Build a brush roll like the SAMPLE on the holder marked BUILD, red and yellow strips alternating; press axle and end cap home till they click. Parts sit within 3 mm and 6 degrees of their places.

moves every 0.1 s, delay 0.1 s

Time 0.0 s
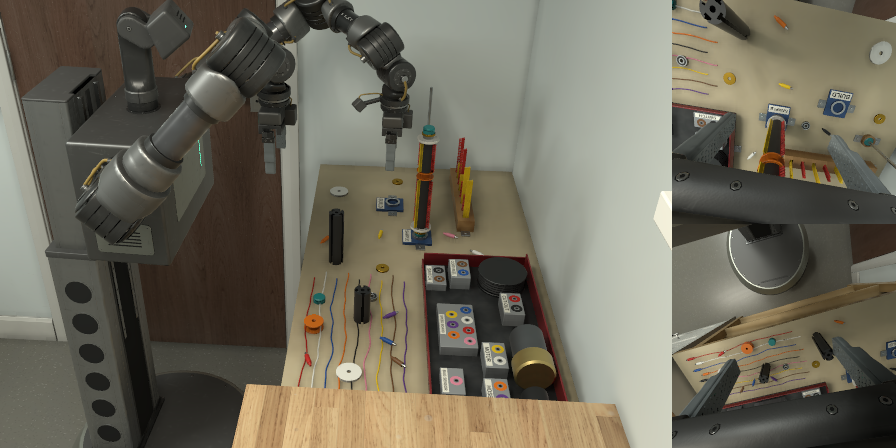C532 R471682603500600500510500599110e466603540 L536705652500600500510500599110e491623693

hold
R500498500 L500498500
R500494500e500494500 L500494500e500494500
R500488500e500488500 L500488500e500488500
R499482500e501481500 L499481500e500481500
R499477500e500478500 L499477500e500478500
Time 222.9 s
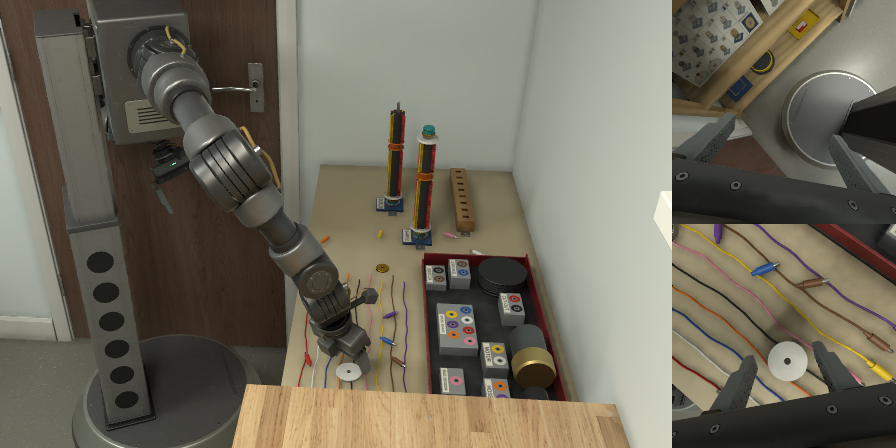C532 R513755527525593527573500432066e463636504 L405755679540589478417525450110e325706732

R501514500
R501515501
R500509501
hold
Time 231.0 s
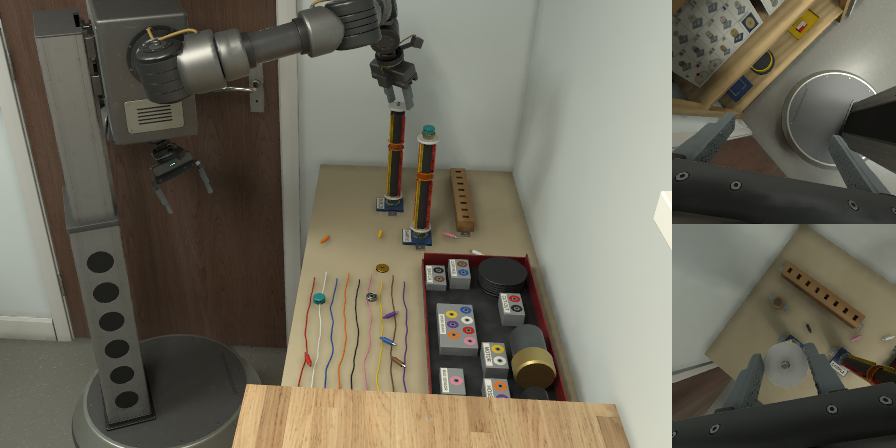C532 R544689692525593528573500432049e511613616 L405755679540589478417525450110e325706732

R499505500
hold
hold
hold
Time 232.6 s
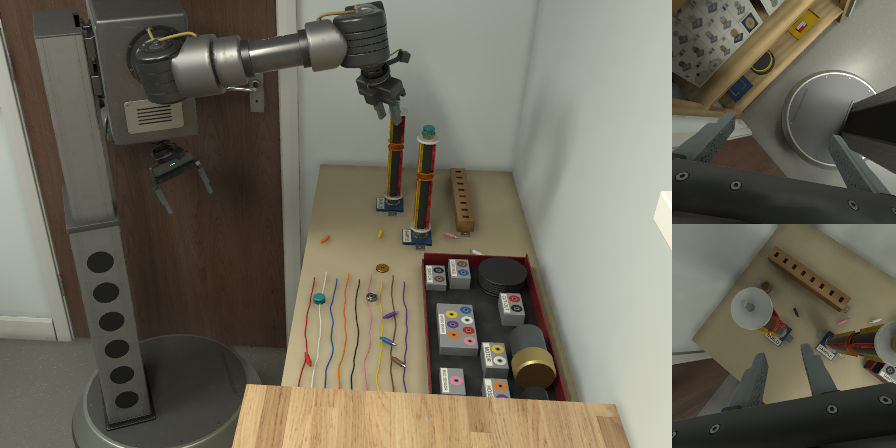C532 R536692670530590531573500432040e515614590 L405755679540589479417525450110e325706732

R495528460504500497500
R494530457504500497500
R494531455504500496500
R495531454504500496500
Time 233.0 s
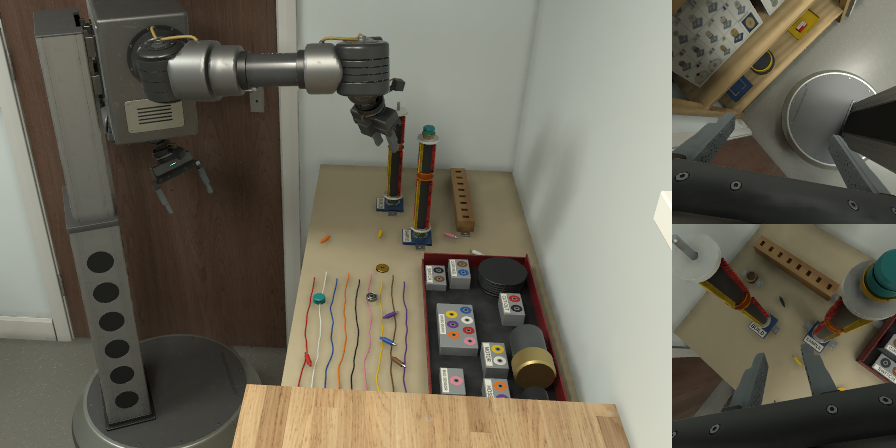C532 R534703654534587536573500432040e514623570 L405755679540589478417525450110e325706732

R494531455504500496500
R494531456504500497500
R494531456504500497500
R494531455504500496500
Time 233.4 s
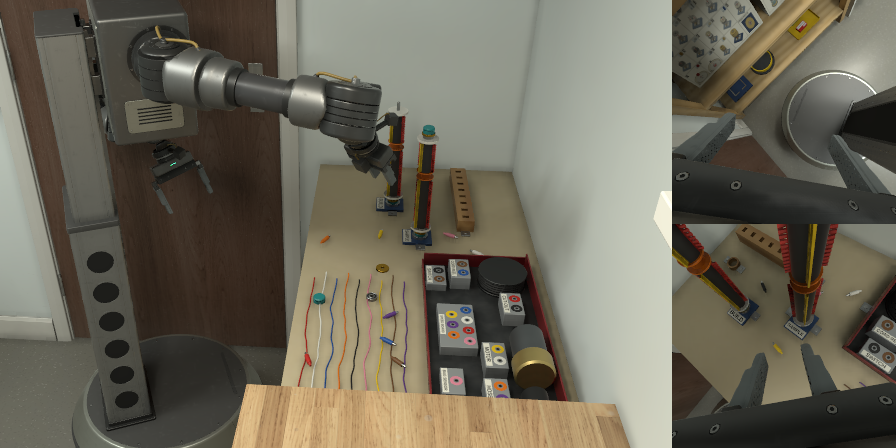C532 R532716636538583541573500432040e507635548 L405755679540589478417525450110e325706732

R494531455504500496500e468524451
R494531455504500496500e466520453
R494530456504500496500e465517457
R494531456504500496500e466515463
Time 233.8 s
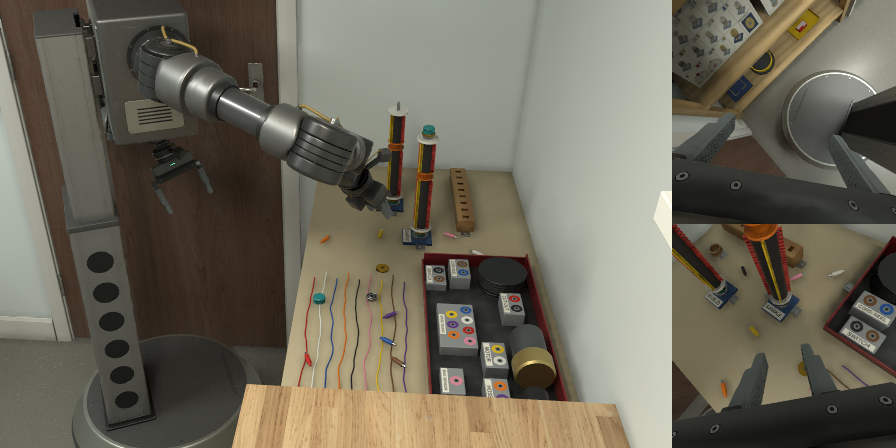C532 R529728618542579545573500432040e494643530 L405755679540589478417525450110e325706732

R495530456505500496500e468512469
R495531455505500496500
R494530455505500496500
R494531456504500496500
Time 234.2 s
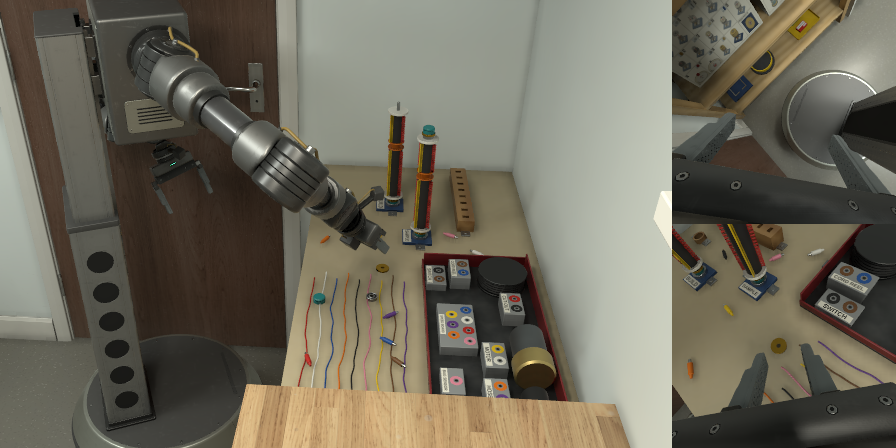C532 R527741600546574550573501432040e482648519 L405755679540589478417525450110e325706733

R495530460504500496500
R496530473503500497500
R497528485
R499518496
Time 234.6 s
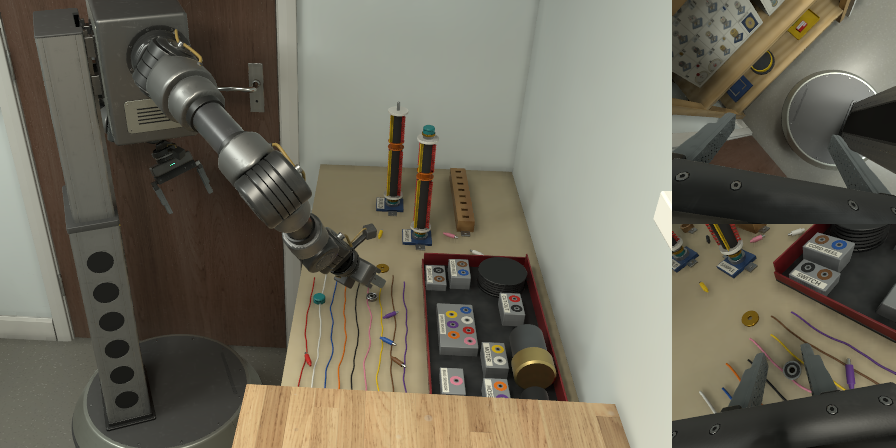C532 R526751588549570553573500432040e478651516 L405755679540589479417525450110e325706733

R500508499
hold
hold
hold
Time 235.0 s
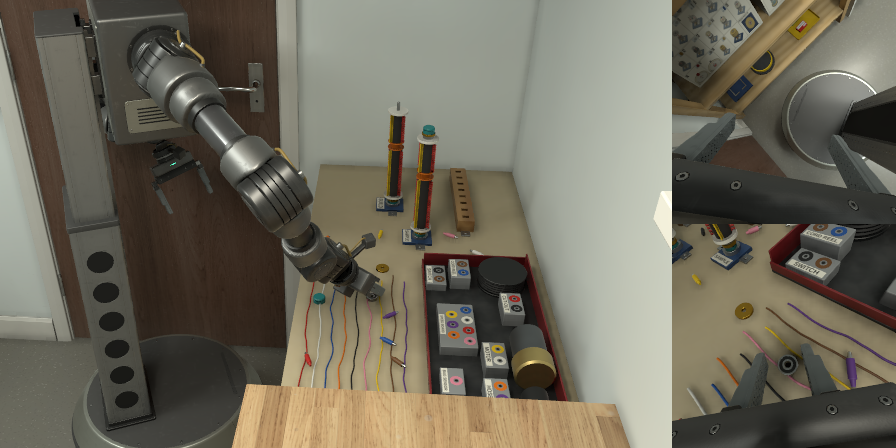C532 R526755588549570553573500432040e478654518 L405755679540589478417525450110e325706733

R501507501
R501514501
R500514501
R500508500
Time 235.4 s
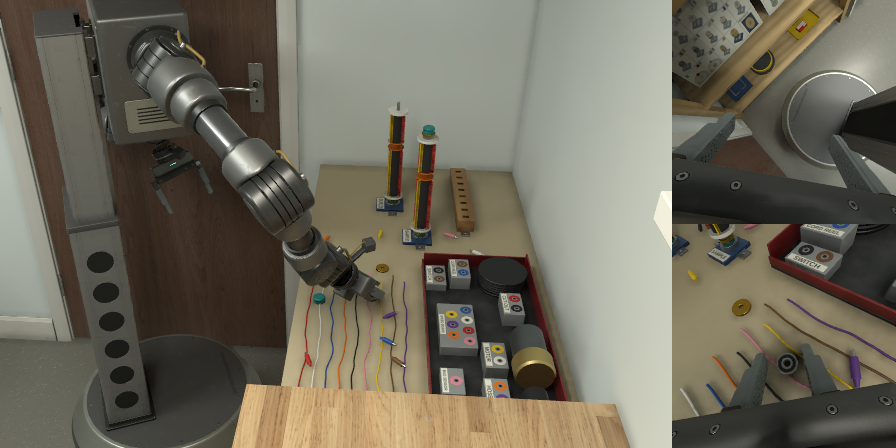C532 R526759588549570552573500432040e479657519 L405755679540589478417525450110e325706733

R500504500
hold
hold
R500500500500500500460
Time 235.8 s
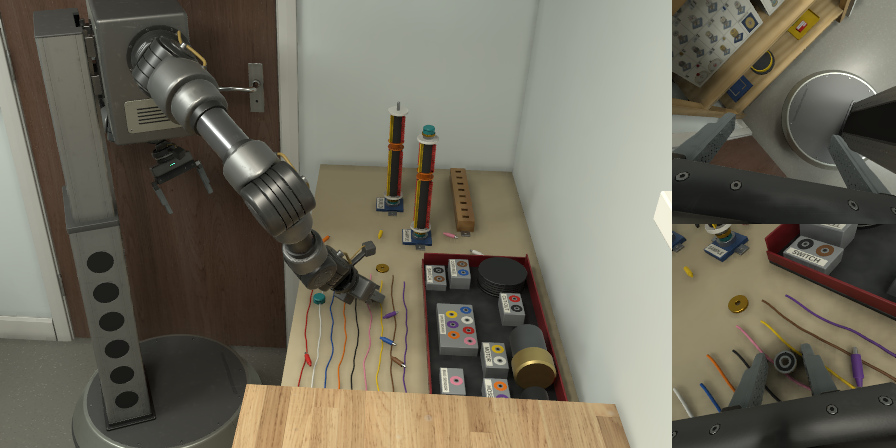C532 R526760588549570552573500432040e479658520 L405755679540589478417525450110e325706733

hold
hold
hold
R500497501
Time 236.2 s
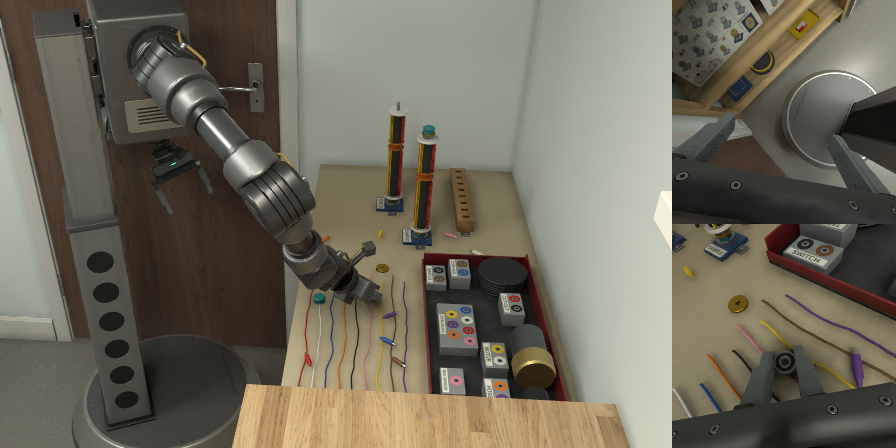C532 R526760588549570553573500432024e479658520 L405755679540589478417525450110e325706733

R500484501
R500472500
R499477500
R499489500
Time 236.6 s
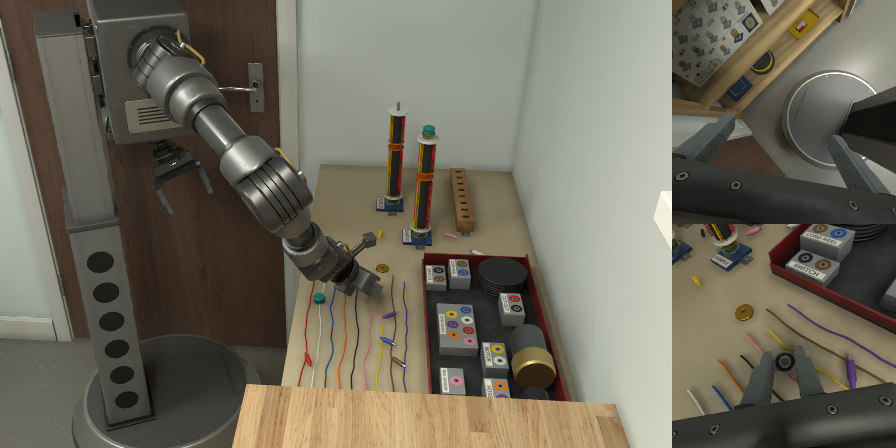C532 R526752588549570552573500431024e478653517 L405755679540589478417525450110e325706733

hold
hold
hold
hold
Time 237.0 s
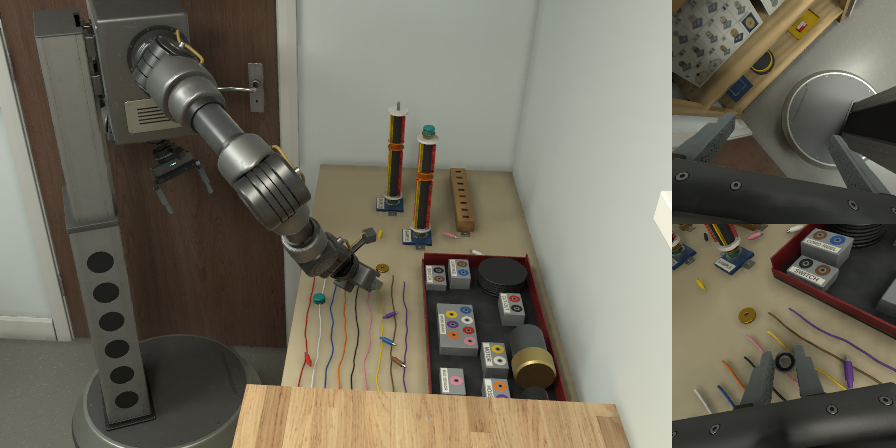C532 R526751588549570553573500432024e477652516 L405755679540589479417525450110e325706733

R502487518e508496505
R505473537
R506464549
R505465548
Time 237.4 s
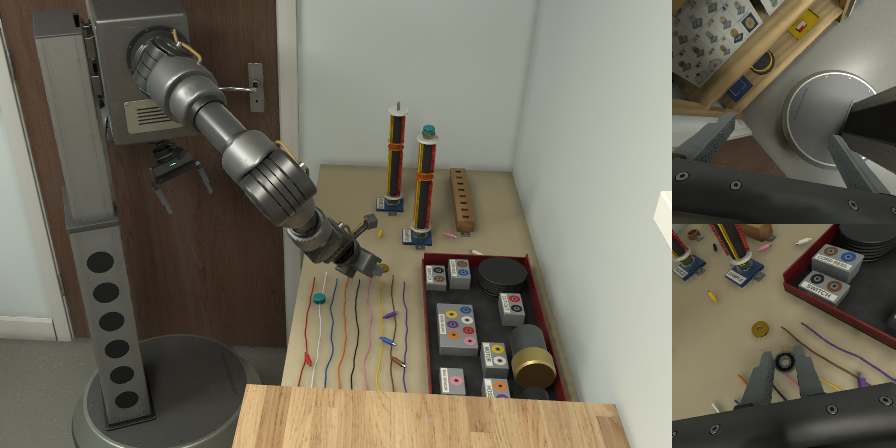C532 R527743599549570552573500432024e481650519 L405755679540589479417525450110e325706732

R505464547
R506464547
R506465547
R506465548e528490528
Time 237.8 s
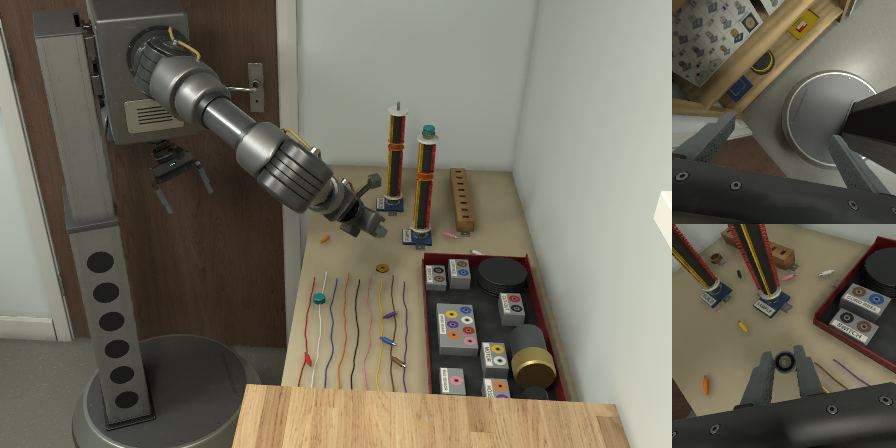C532 R529729618549570553573500432024e489648526 L405755679540589479417525450110e325706732

R506465547e530486532
R505465547
R505466547
R505465548
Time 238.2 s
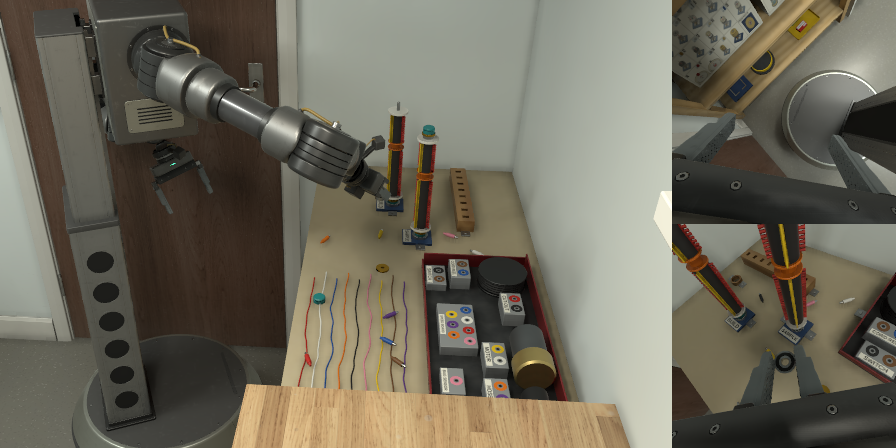C532 R531715637549570553573500432024e501642539 L405755679540589479417525450110e325706733

R506465547
R506465547e526473550
R506465547e523469552
R505465547e517469553
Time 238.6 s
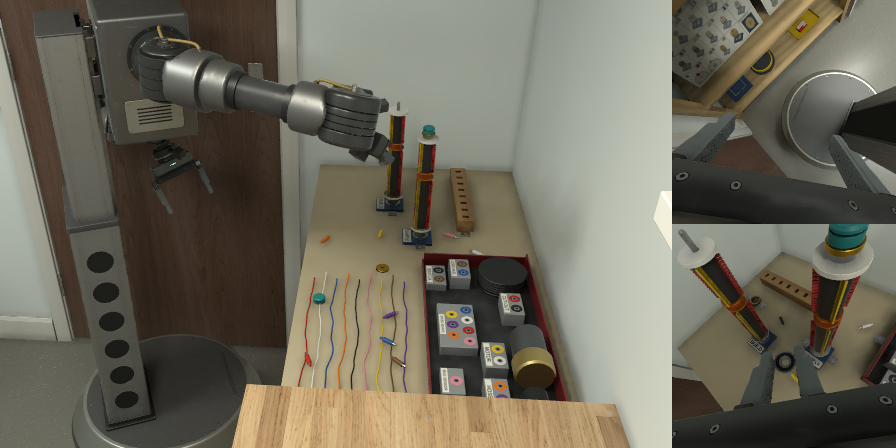C532 R533703653549570553573500432024e509635553 L405755679540589478417525450110e325706732

R505464547e514470552
R505465547e510471551
R505465547e505471548
R505467545
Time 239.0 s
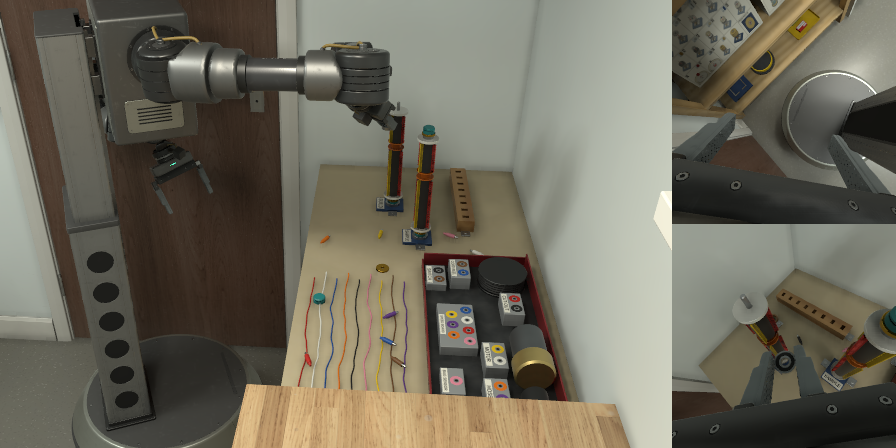C532 R536687674549570553573500432024e515621579 L405755679540589479417525450110e325706733

R506477536
R507488524
R507496514
R506498509
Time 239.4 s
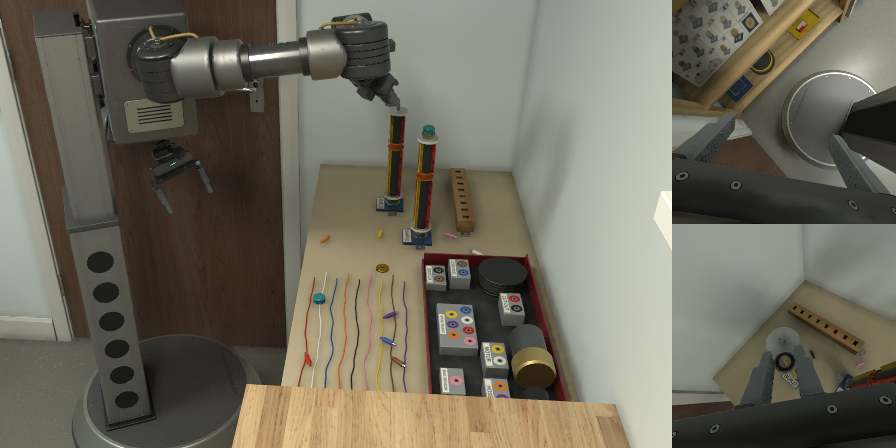C532 R538681686549570552573500432024e515616590 L405755680540589478417525450110e325706732

R504500506
R502500504
hold
hold
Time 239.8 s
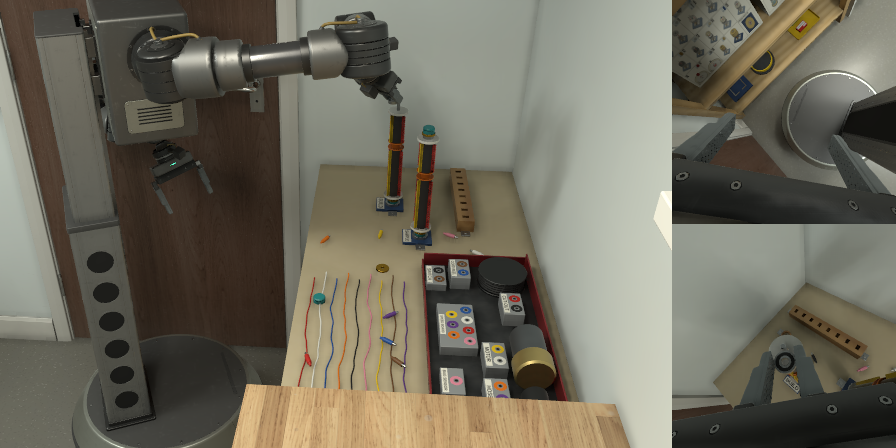C532 R539681687549570552573500432024e516617591 L405755679540589478417525450110e325706732

hold
hold
hold
R506500508
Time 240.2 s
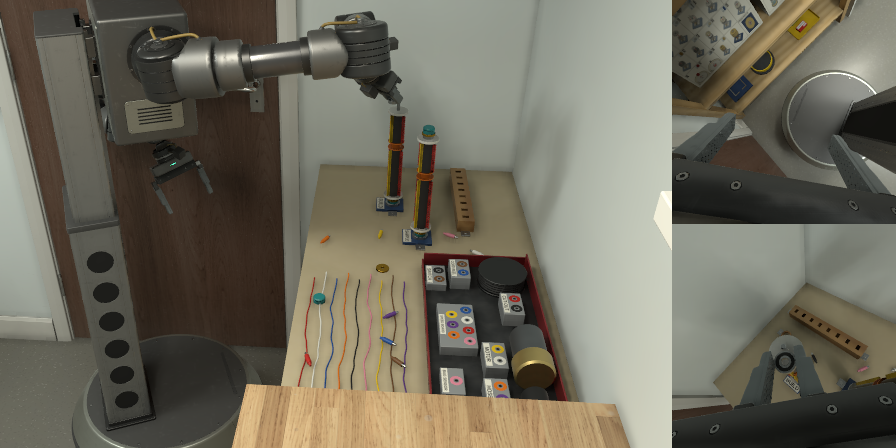C532 R539681687549570553573500432024e516617591 L405755679540589478417525450110e325706732

R512501514
R512501513
R507502507500500499500
R502503502
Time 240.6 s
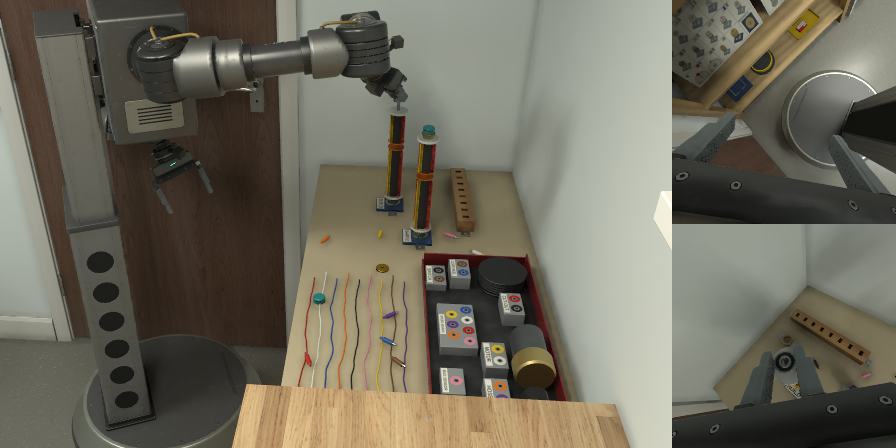C532 R543681692549570552573500432024e515618595 L405755680540589478417525450110e325706732

R500505500
R500505499
R500506500
hold
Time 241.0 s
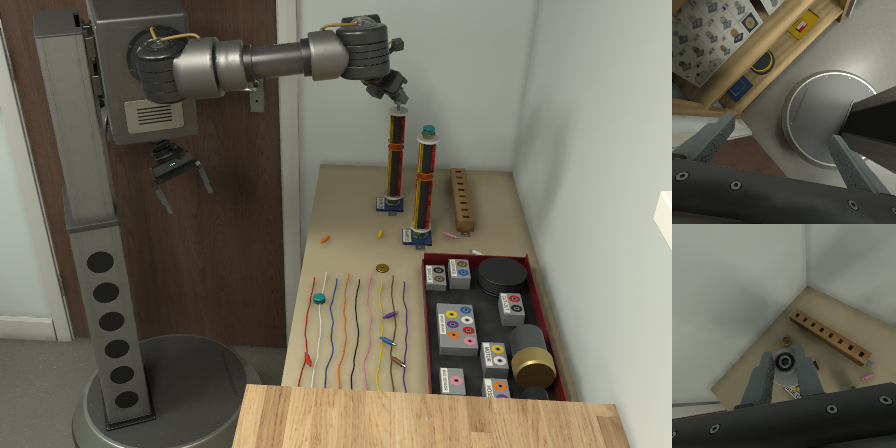C532 R543683692549569553573500432024e516619595 L405755679540589478417525450110e325706732

hold
hold
hold
R500507500
R500511500
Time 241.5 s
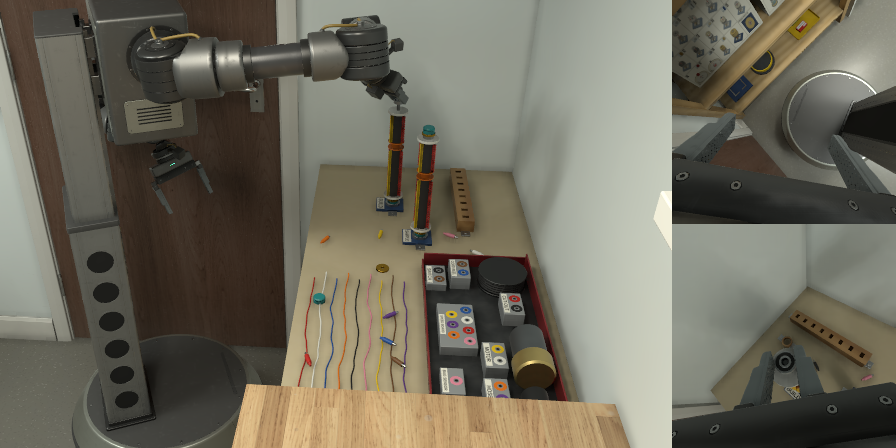C532 R543683692550569553573500432024e516619595 L405755679540589479417525450110e325706732

R500513500
R500515499499500501510
hold
hold
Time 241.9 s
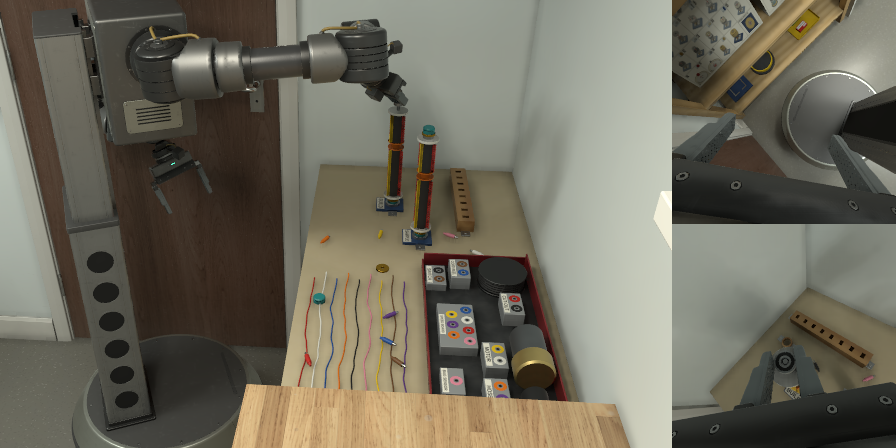C532 R543685692550568553573500431027e516621595 L405755679540589479417525450110e325706732

R501510500
R501499501
R499487500
R499478500
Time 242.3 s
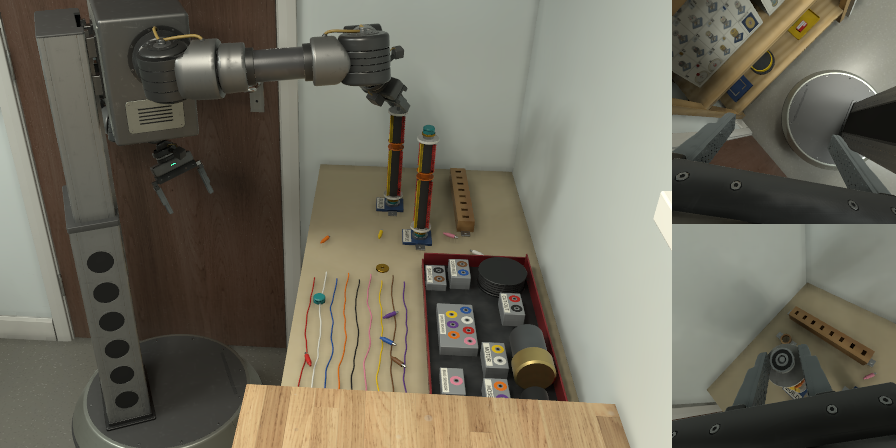C532 R543686692549569552573500432034e516621595 L405755679540589478417525450110e325706732

R499483500
R500493500
hold
R501500500500500500480
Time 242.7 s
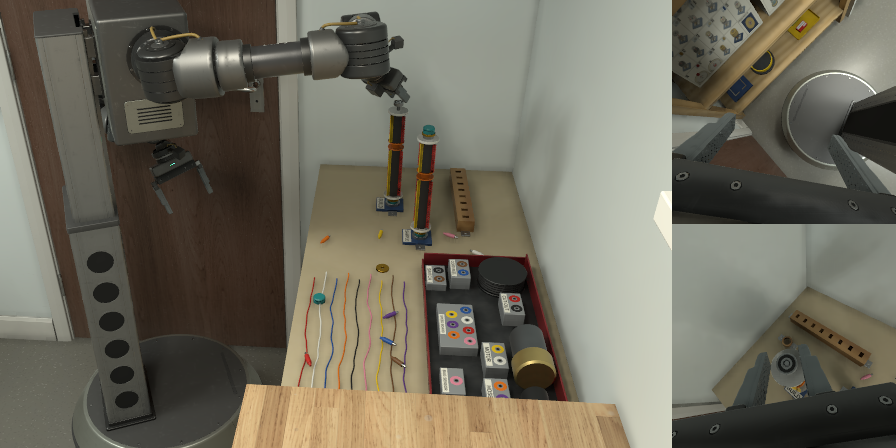C532 R543682692549569552573500432034e516618595 L405755679540589478417525450110e325706732

hold
hold
hold
R500502500
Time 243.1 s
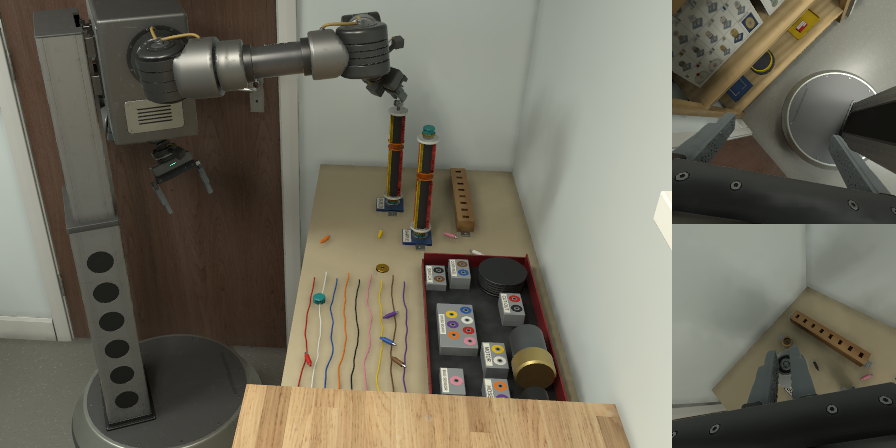C532 R543682692549569552573500432014e516618595 L405755679540589478417525450110e325706732

R500506499
R500512499
R500515499e501507501
R500521499
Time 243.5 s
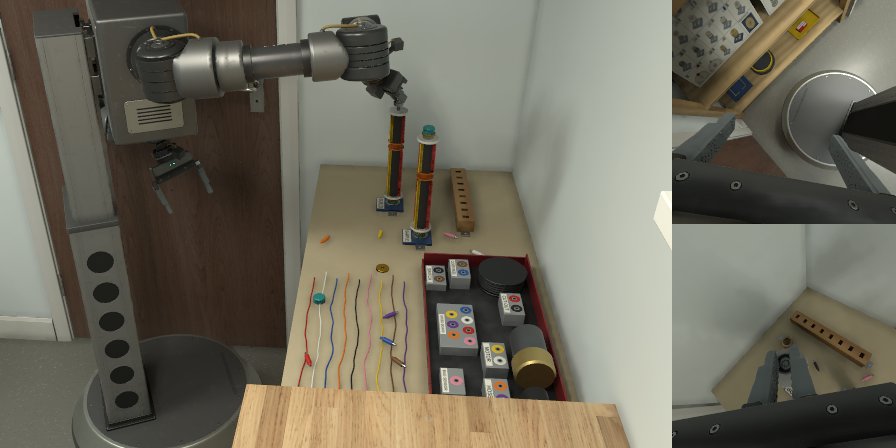C532 R543683692550568553573500431014e516620595 L405755679540589479417525450110e325706733

R500527499
R500529499
R500523498
hold
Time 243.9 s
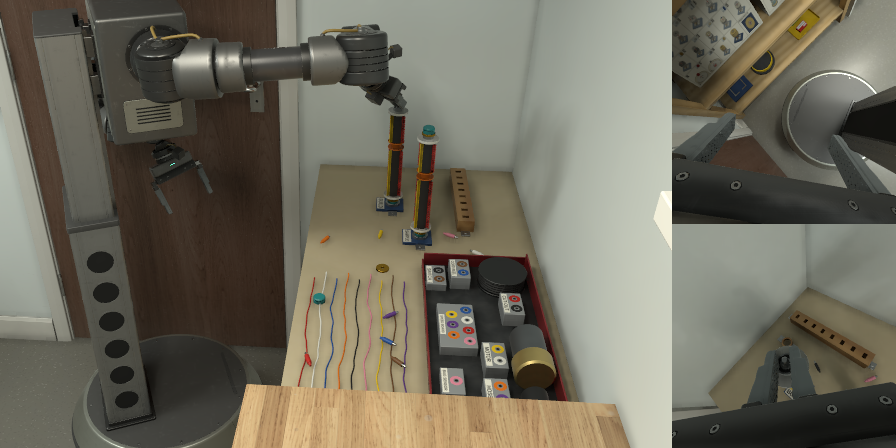C532 R543686692551567554573500431014e516622595 L405755679540589479417525450110e325705733

hold
hold
R500506497
R498495493496499503532
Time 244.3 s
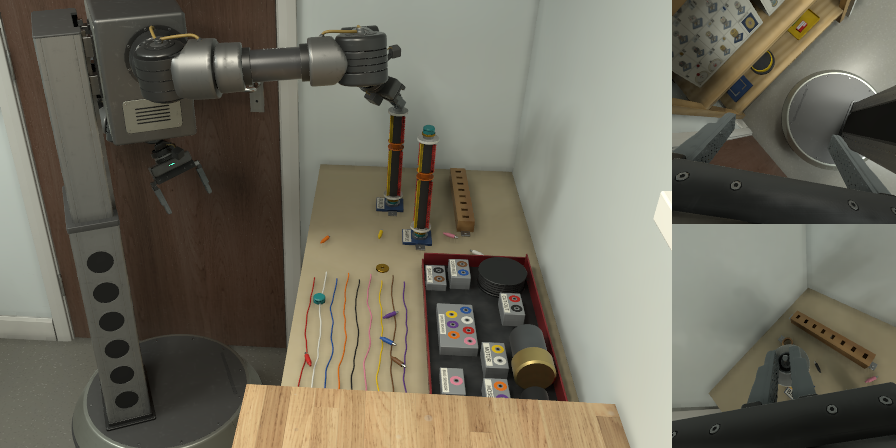C532 R543686692551567554573500431014e516623594 L405755679541589479417526450110e325706733

R491491485
R485493476
R484510465
R490527460
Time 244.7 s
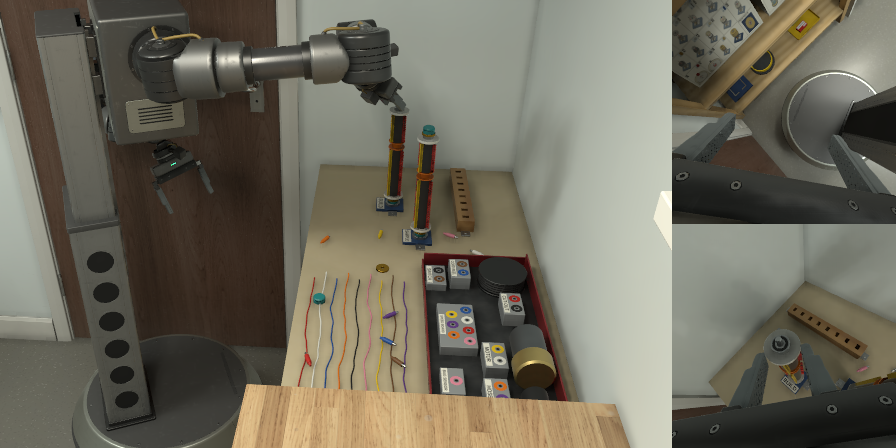C532 R538686683549569553573499432046e516620587 L405755680540589478417525450110e325706733

R497540458e498527459
R499543458e495530457
R498541458e492531455
R496539458e489530455
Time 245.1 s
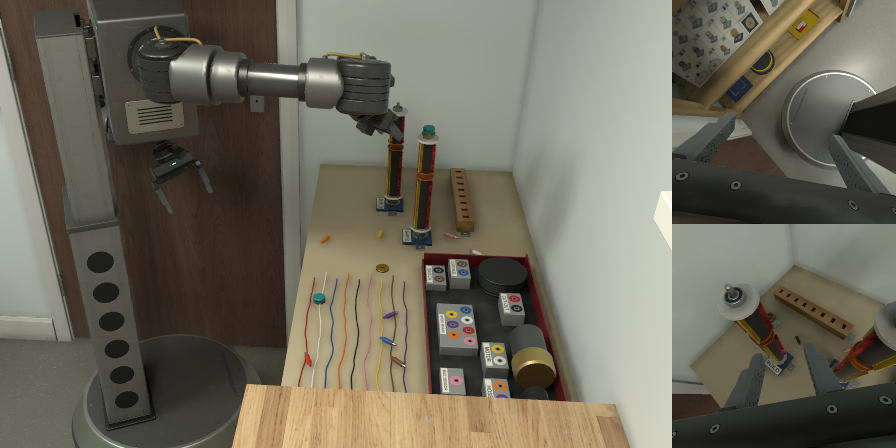C532 R537702666549570552573500432046e514632570 L405755679540589478417525450110e325706732

R496540458e486529456
R497540458e483528457
R497541459e481528459
R497540459e479526462
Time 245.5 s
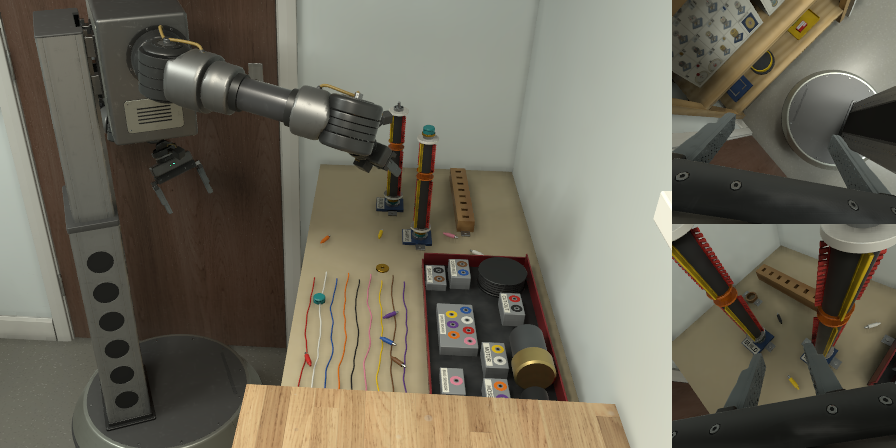C532 R536717650549570552573500432046e508643553 L405755679540589479417525450110e325705733

R497540459e479522465
R497539458501500500500
R496541458
R497541458
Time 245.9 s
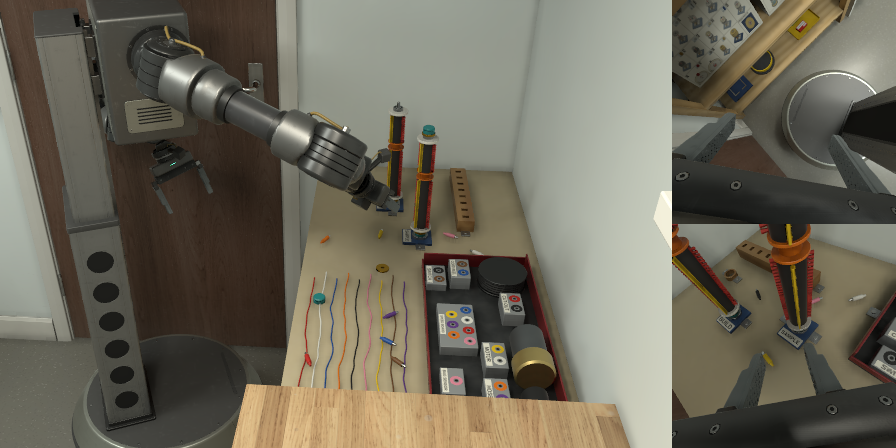C532 R535734633549570553573500432046e499652540 L405755679540589478417525450110e325706733

R497540460
R497539463
R498536473
R499532485e497515504
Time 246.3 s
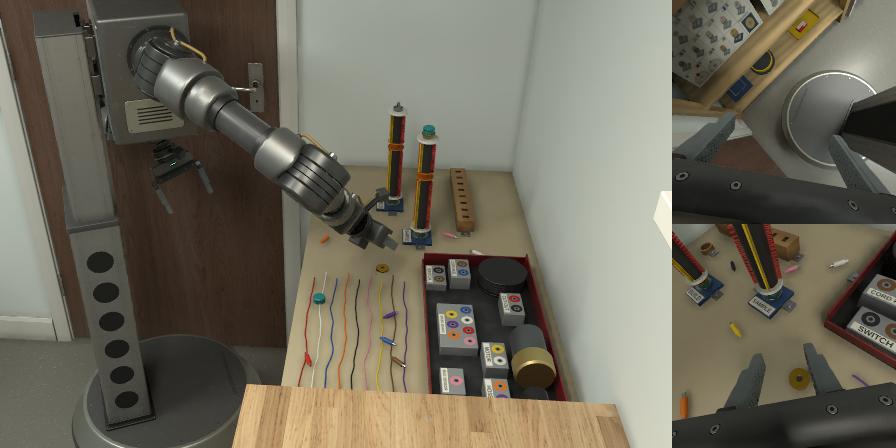C532 R534749618549569553573500432046e493658534 L405755679540589479417525450110e325706733

R499521495
hold
hold
hold
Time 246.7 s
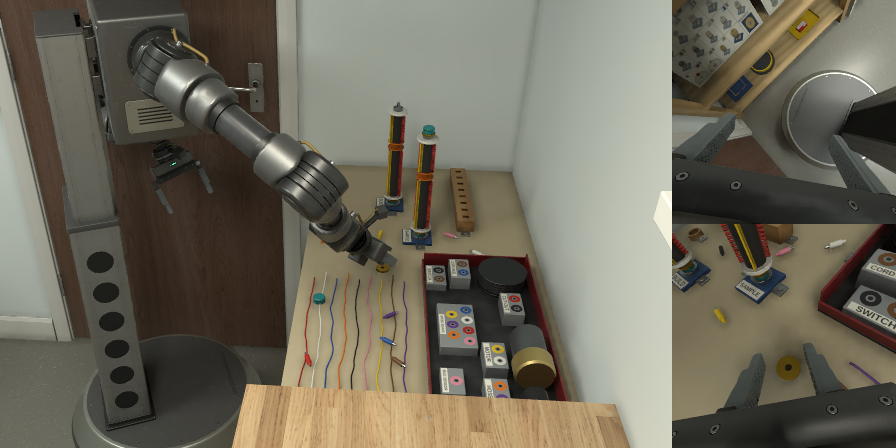C532 R533754617549569553573500432046e493661536 L405755679540589478417525450110e325706732

R500508500
R500515500
R500516500
R500509501
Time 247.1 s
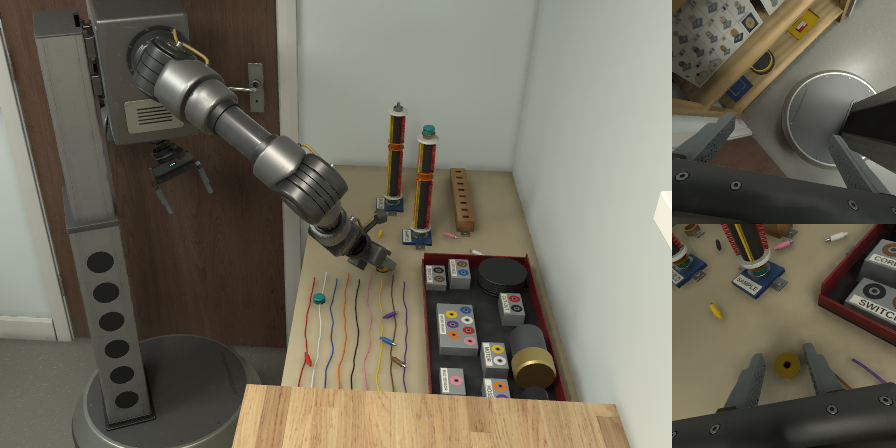C532 R533759617549569553573500432046e493664538 L405755679540589478417525450110e325706732

hold
hold
hold
R501500500500500500477
hold
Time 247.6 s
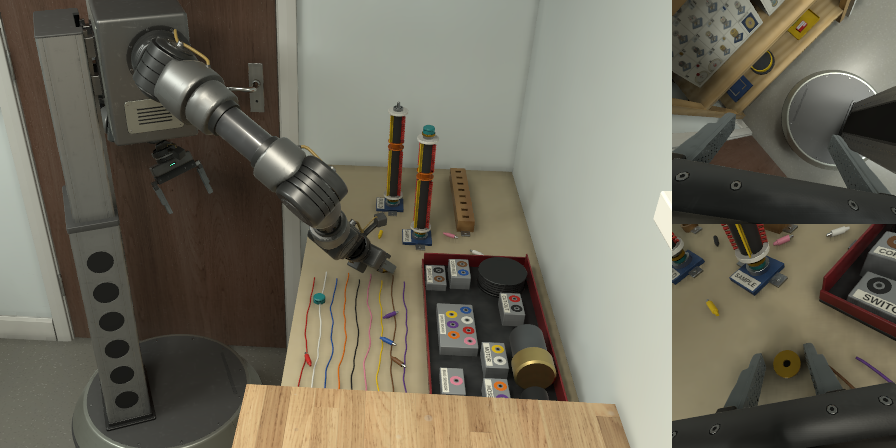C532 R533760617549569553573500432046e493664538 L405755679540589478417525450110e325706732

R500500500
hold
hold
hold
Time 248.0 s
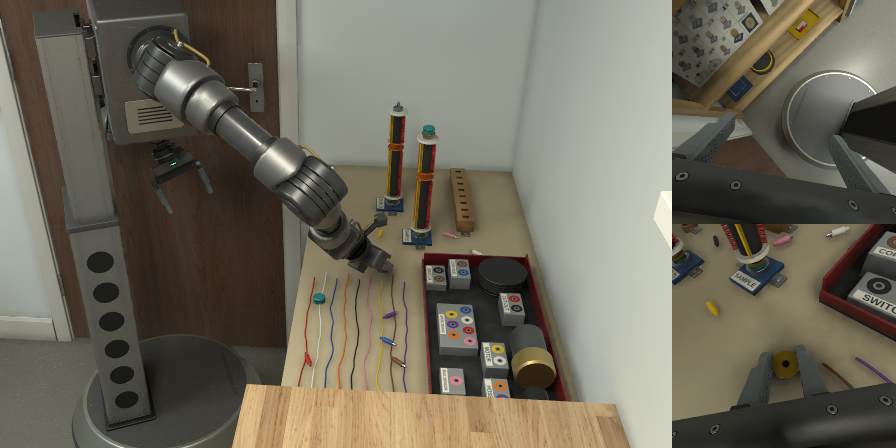C532 R533760617549569553573500432029e493664538 L405755679540589478417525450110e325706732

R500491500
R500477500
R500473500
R499483500
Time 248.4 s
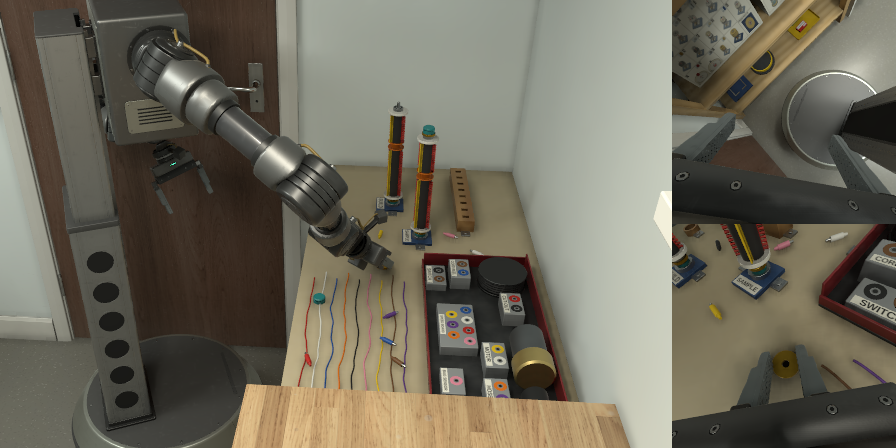C532 R534756617549569553573500432028e493662536 L405755679540589478417525450110e325706732

hold
hold
hold
hold
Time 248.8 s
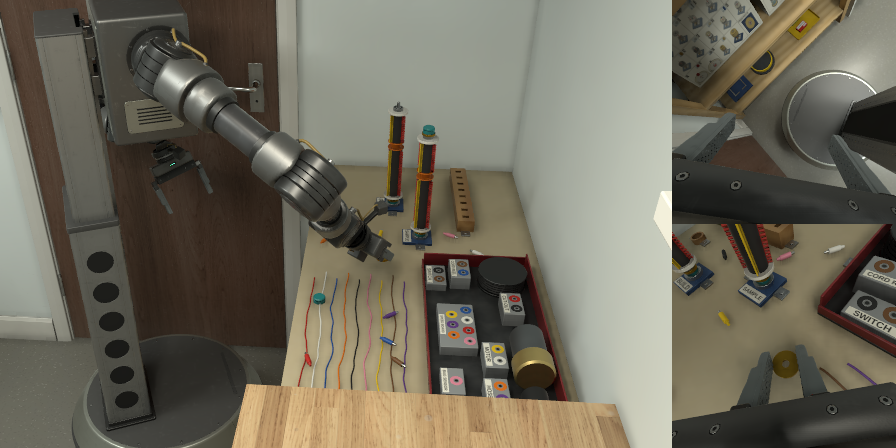C532 R533752617549569553573500432028e493659534 L405755679540589478417525450110e325706732

R501483516
R502466532
R503455542
R502456541e520480520
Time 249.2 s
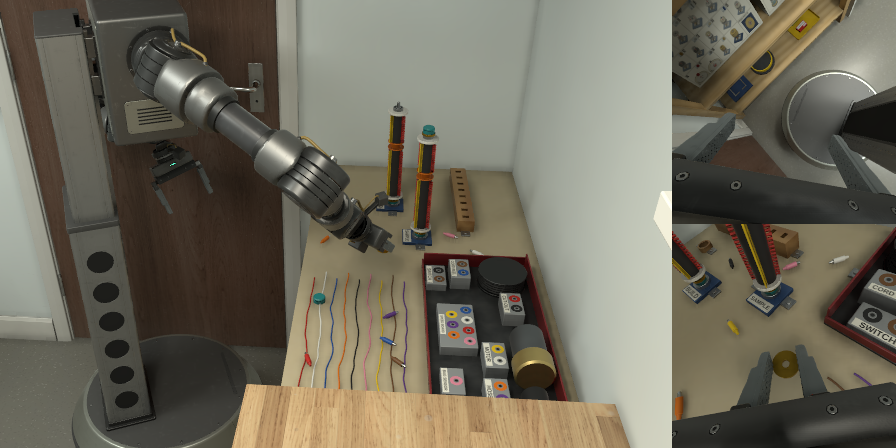C532 R534743625549569553573500432028e496656537 L405755679540589479417525450110e325706732

R502456540
R501457540
R502457540
R502456541
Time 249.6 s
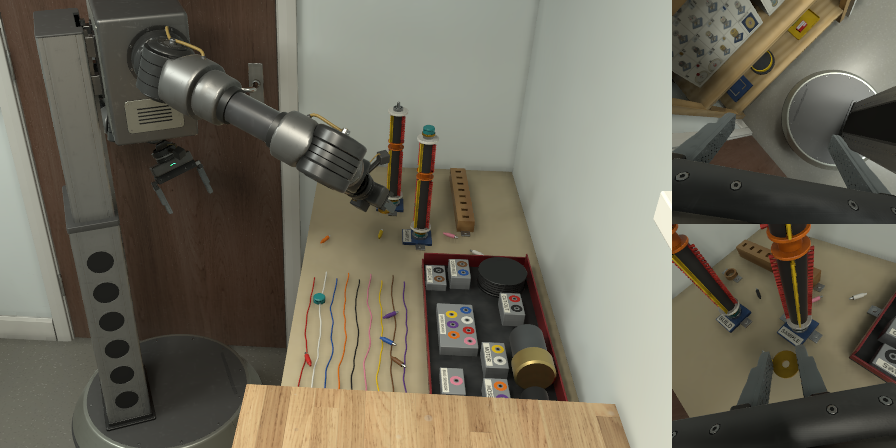C532 R534726641549569553573500432028e504647547 L405755679540589479417525450110e325706732

R502456541
R502457541e520469541
R503457540e518464544
R502456541e516464545
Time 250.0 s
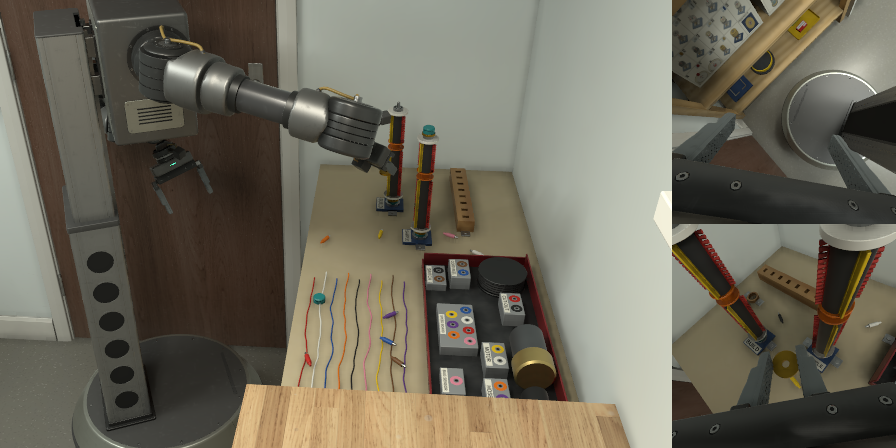C532 R535711655549569553573500432028e510639558 L405755679540589479417525450110e325706732

R502457540
R502456541
R502457540
R502458539
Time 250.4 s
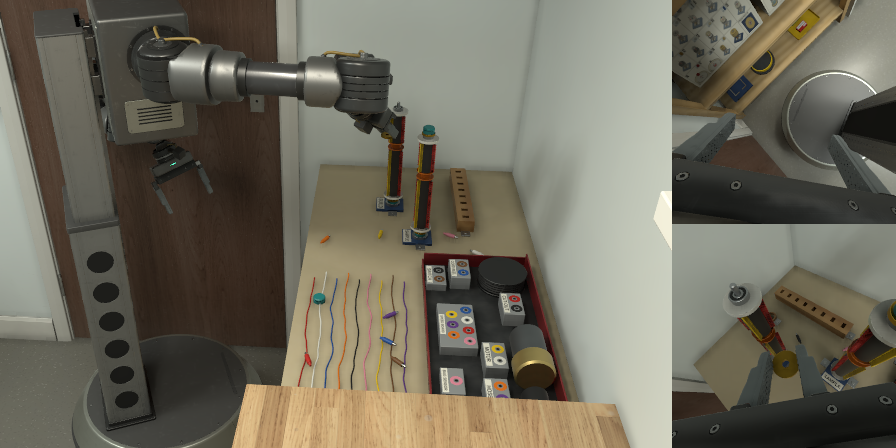C532 R536691673549569553573500432028e516622579 L405755679540589479417525450110e325706732

R503471531
R505485522
R506495514
R506497509
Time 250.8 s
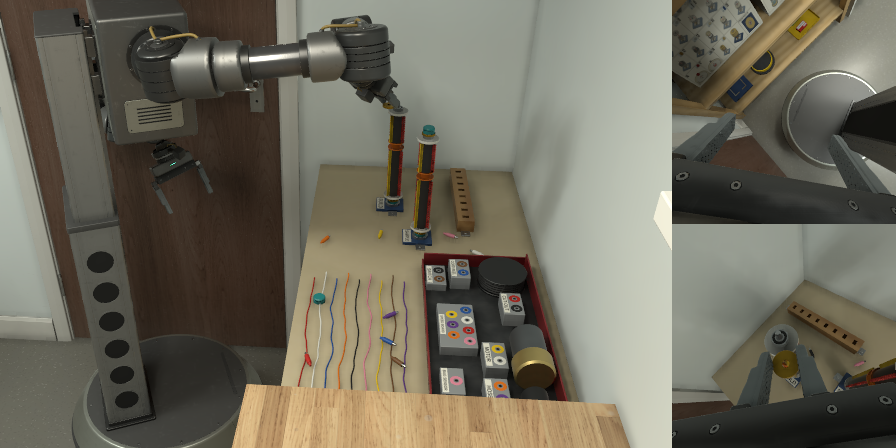C532 R537681685549570553573500432028e516617589 L405755680540589478417525450110e325706732

R504499505
R501499503
R500499502
hold
